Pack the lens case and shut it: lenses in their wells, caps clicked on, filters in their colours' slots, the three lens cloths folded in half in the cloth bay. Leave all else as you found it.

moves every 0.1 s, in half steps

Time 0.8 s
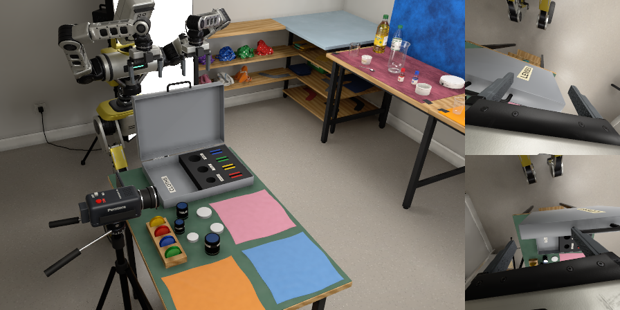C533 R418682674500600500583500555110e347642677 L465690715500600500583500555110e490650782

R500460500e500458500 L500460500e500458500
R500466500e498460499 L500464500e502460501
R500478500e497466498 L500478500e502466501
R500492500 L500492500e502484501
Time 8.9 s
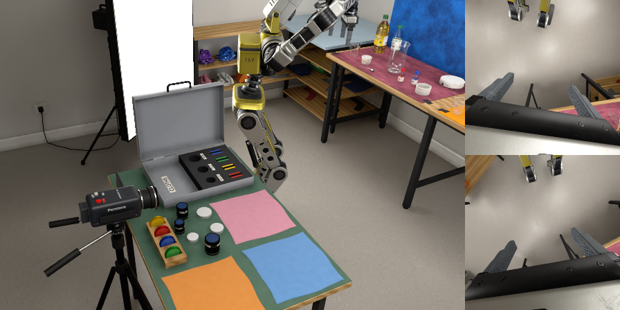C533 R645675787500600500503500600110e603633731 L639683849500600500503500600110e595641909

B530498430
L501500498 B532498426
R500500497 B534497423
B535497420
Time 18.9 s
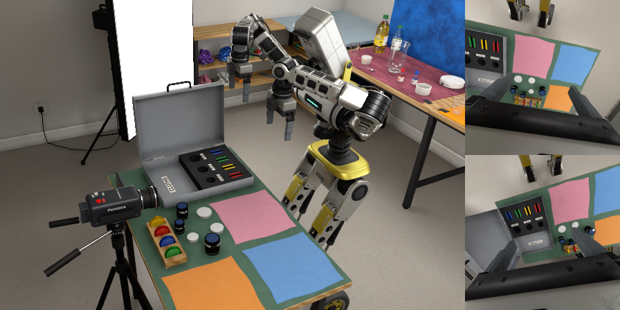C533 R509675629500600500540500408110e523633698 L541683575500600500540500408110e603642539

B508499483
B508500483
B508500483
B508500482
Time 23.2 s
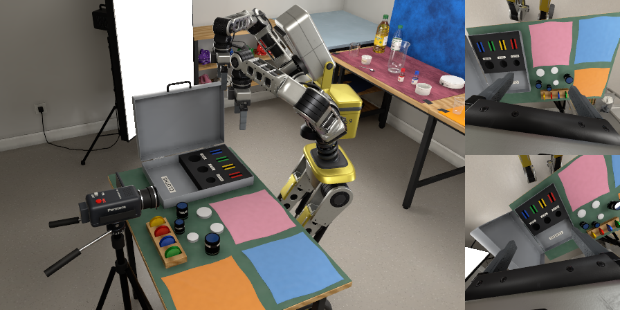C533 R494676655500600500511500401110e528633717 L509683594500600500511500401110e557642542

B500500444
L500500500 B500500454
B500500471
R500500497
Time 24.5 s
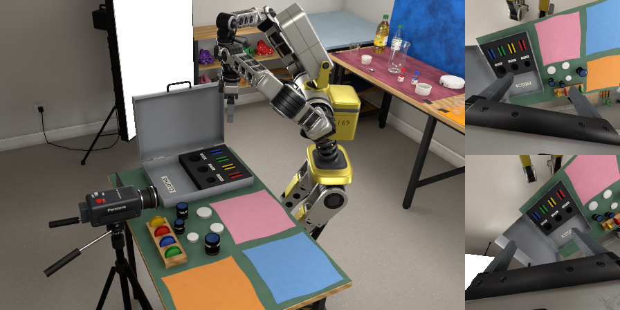C533 R497676669499600500498500400110e539633727 L502684605500600500497500400110e543642547

R522504514499490504500 L496528452500504500500
R530506520498486506500 L494538435500504500488
R536506525500484507500 L493546422500506500500e526544449
R540508527500482507500 L493548417500506500495e530546450
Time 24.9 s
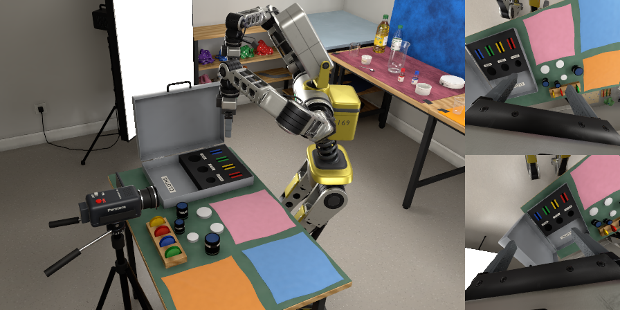C533 R504677674494600499509500400110e543634734 L501693590500600501493501400092e547650538

R546512532498480509500 L492548414500506500500e530550453
R554516538500476510500 L492550414498506499494e531550458
R559524544499474512500 L489548414498506499500
R561534548495472514500 L487546415499506502496
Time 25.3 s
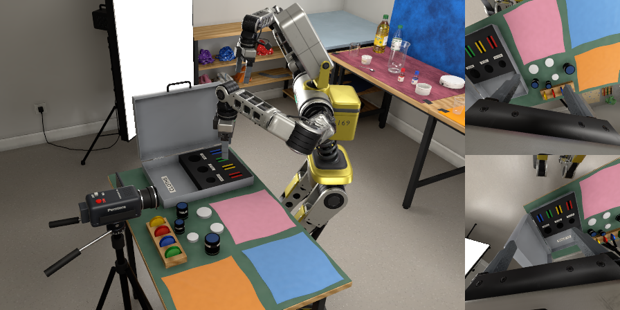C533 R516682682486599496527500404110e551638748 L499704571500600501489501401082e553661528

R554538545496474512500e549542572 L484546415499506502500
R547536538497478510500 L484546415498506499496
R539532532498482509500 L483544420500506500500
R534528528497486508500 L484540428
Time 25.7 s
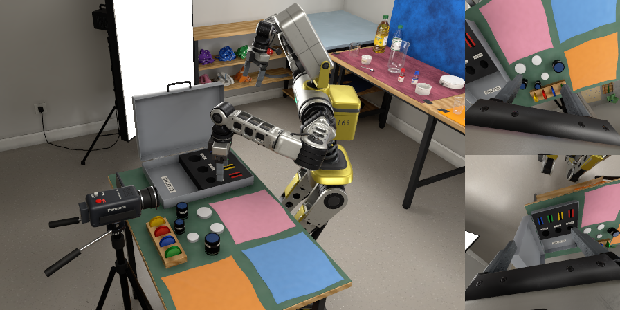C533 R526689691479597490543500409110e561647762 L495714553500600501484501401078e559671523

R526520522496488505500 L487528448499502502500
R516514515498492503500 L492518467497502500500
L496508482
R502502501 L499502494500500500497
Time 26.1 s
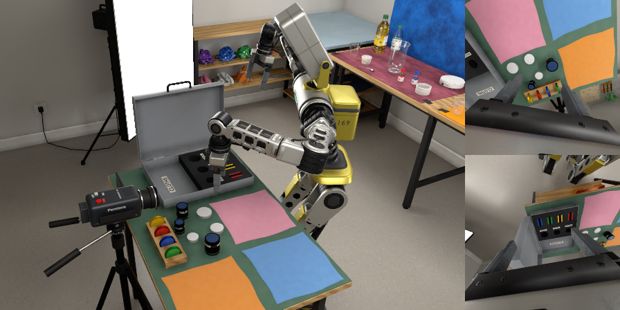C533 R529692693477596487547500412110e565653767 L494717547500600500483500401077e561674522

L500500500500500500497
hold
hold
hold
R500504500 L500504500
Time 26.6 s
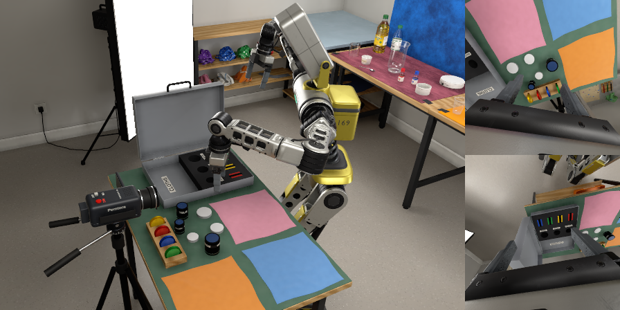C533 R529692693477597488547500412110e565653767 L494717547500600500483500401075e560674522

R500516500e503512500 L500514500e502510501
R500532500e503530500 L500530500e502528501
R500544500e500542500 L500544500e500542500
R500548500e499544502 L500550500e501544498
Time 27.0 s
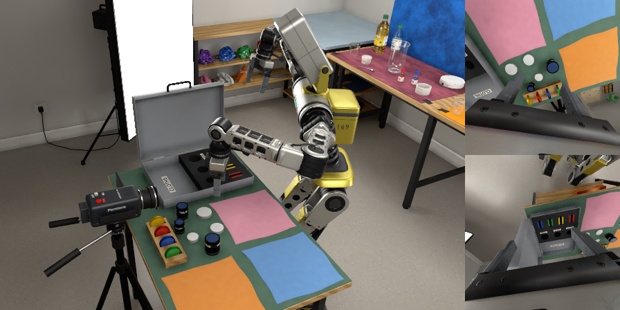C533 R529698693477597488547500412110e565659767 L494723547500600500483500401075e561680522

R500544500e500540500 L500546500e500540500
R500540500e500540500 L500540500e500538500
R500540500e498540499 L500538500e500540500
R500538500e500538500 L500538500e500540500
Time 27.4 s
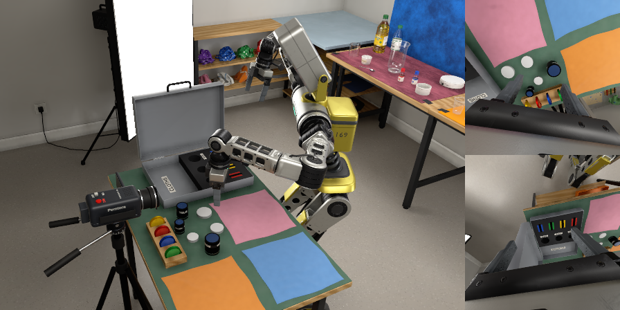C533 R529708693477597488547500412110e565668767 L494733547500600500483500401075e561688522

R500536500e501536498 L500536500e500538500
R500530500e501536498 L500530500e499536502
R500518500e500528497 L500518500e499526502
hold
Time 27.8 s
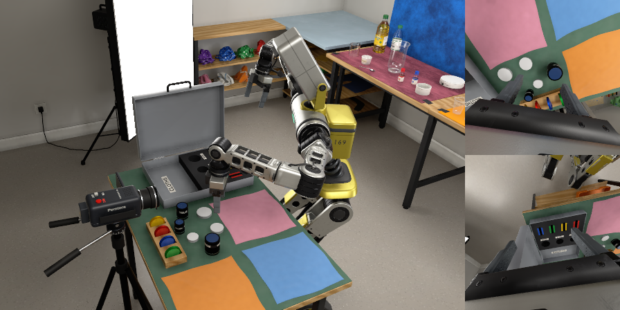C533 R529714693477597487547499412110e565675767 L494739547500600500483500401075e561696522

hold
L500502500
hold
hold
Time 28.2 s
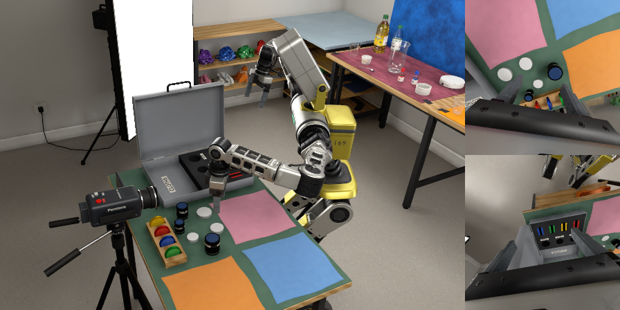C533 R529714693477597488547500412110e565675767 L494739547500600500483500401075e561696522

L496510495500498500500
L492524487500496500500
L488540476500492500500
L487554468500490500497
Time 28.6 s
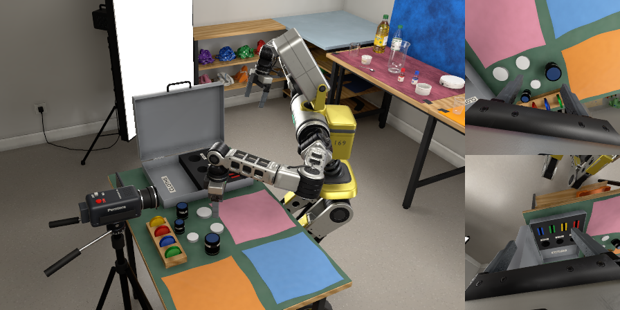C533 R529714693477597488547500412110e565675767 L492744544500600500486500401075e560697522

L483568462500488500500
L480576463500486500500e494526498
L486574472500490500500e494528498
L493568482500494500500
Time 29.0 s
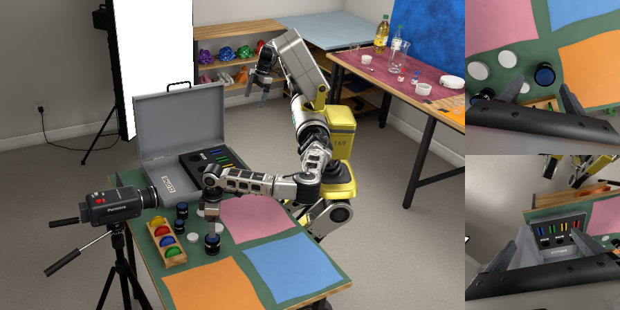C533 R529714693477597488547500412110e565676767 L489760537501600500495500400072e559702522

L496554492
L498542499
L499532502
L500526500
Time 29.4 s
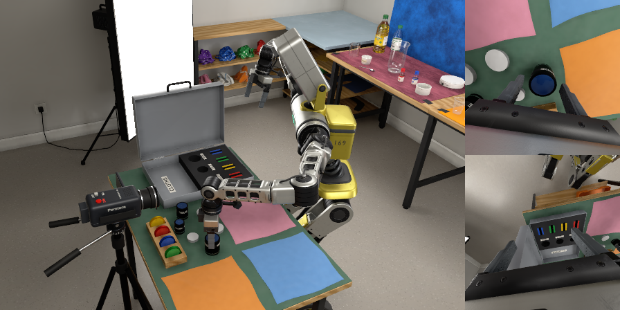C533 R529714693477597488547500412110e565675767 L488770536501600500496500400072e558704522

L500516500
hold
hold
L500498500502500501460
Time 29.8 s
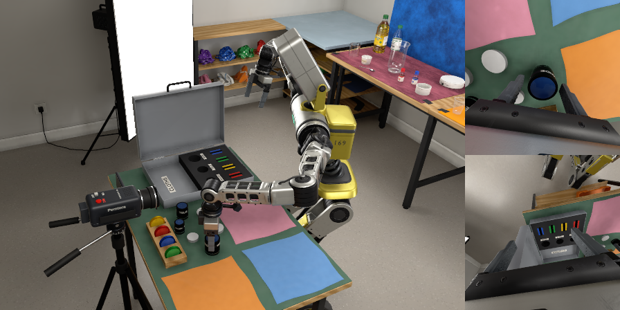C533 R529714693477597488547500412110e565675767 L488772536501600500496500400072e558704522

L500498500502500501460
L500500500500500500460
L500500500500500500490
L500500500500500500490
L500500500500500500490
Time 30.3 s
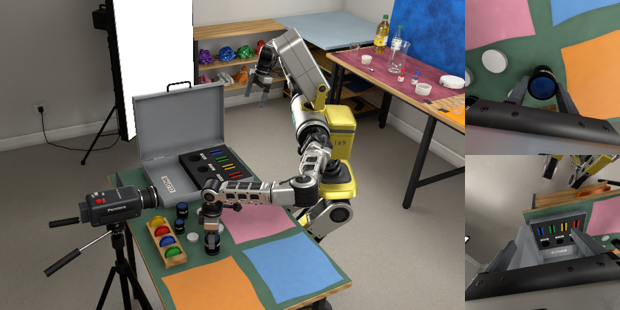C533 R529714693477597488547500412110e565675767 L488772536500600501496501400052e558704522

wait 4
L502486501
L502470501
L502444501499498502500
L502424507
